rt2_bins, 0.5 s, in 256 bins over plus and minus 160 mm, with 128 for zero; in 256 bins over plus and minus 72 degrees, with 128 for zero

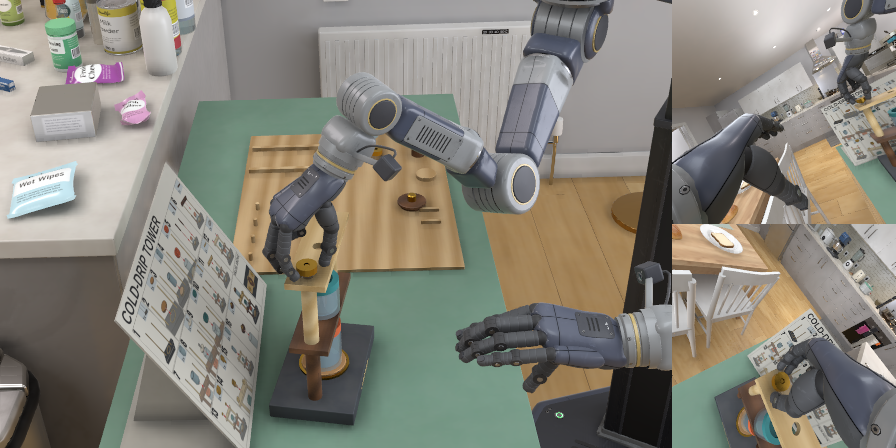R 633 -379 275, -3 2 -100, 83 -56 -3, 34, tips 15 22 124, 24 71 125, 6 72 126, -10 41 62, -21 39 57. L 712 -66 289, 26 -68 -69, -43 56 -71, 96, tips 15 12 123, 21 -106 124, 4 -106 125, -13 -107 122, -28 -104 102. Base. Camera 1501 203 1013, -72 -44 -54, -50 86 -3

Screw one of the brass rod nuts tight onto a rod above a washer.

0 128 127 127 127 128 229 165 128 128 128 128 128 128 128 128 128 128 128 130 128 128 129 128 128 128 128 128 128 0 128 128 128 128 128 128 128 128 128 128 128 128 128 128 128 128 128 128
